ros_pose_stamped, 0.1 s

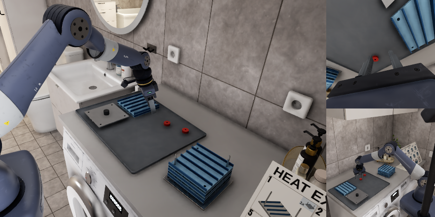R 641 261 84, 25 -5 -97, 19 98 -1, 48. Base. Camera 239 -547 618, 42 75 -51, 88 -47 5
pose: {position: {x: 0.6410, y: 0.2612, z: 0.0837}, orientation: {x: 0.093, y: 0.987, z: -0.015, w: 0.126}}
gripper: {position: 0.0477}
base: {forward: 0.0000, left: 0.0000, turn_left: 0.000}

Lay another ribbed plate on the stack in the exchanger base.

pose: {position: {x: 0.6410, y: 0.3107, z: 0.0784}, orientation: {x: 0.011, y: 0.992, z: -0.005, w: 0.127}}
